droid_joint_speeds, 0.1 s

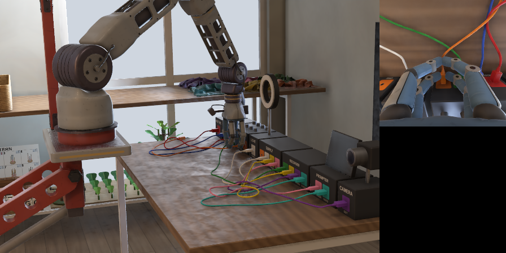R joints -26 53 95 0 32 -63, 801 266 40, 1 0 -100, 2 100 0, 0, tips 18 -6 144, 18 4 143, -18 11 146, -18 -10 146. Torso joints 446. Base. Camera 70 -1669 527, 28 94 -20, 96 -29 -3

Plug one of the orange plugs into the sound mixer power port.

[0.00, 0.00, 0.00, 0.00, 0.00, 0.00, 0.88, 0.000, -0.022, 0.007, 0.000, 0.039, 0.012, 0.000, 0.026, 0.011, 0.000, -0.029, 0.011, 0.000, 0.000, 0.000, 0.00]
